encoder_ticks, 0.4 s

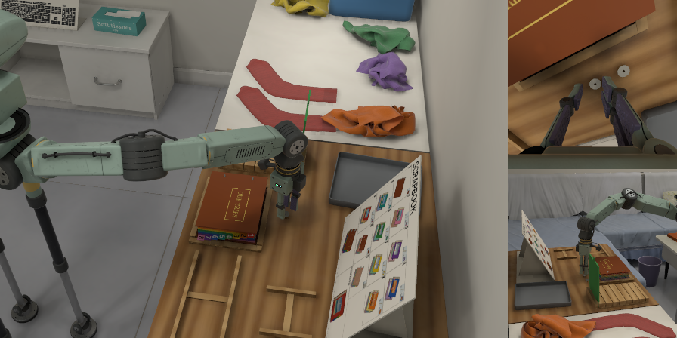R joints 1 108 -119 61 -58 74 -115, 818 293 42, 1 3 -100, 23 97 3, 33. Torso joints 605. Base. Camera 1116 -771 1191, -25 69 -68, 93 36 1
2056,3280,696,2743,1383,2890,736,33,605,0,0,2048

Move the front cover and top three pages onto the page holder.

2268,3314,781,2935,1393,2743,1103,33,605,0,0,2048
